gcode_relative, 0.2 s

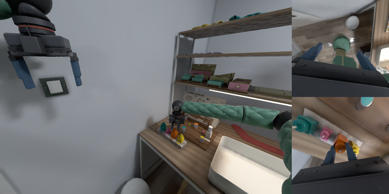R 703 -431 103, 0 0 -100, -41 -91 0, 32. L 498 153 563, 0 0 -100, 0 -100 0, 110. Base. Camera 150 -28 626, 90 -26 -35, -27 -96 0

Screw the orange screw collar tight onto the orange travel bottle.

T1 G91 G1 X-0.9 Y0.4 Z-2.9 A-0.1 B0.1 C-8.9 S22.3
T2 G91 G1 X-0.1 Y0.3 Z0.0
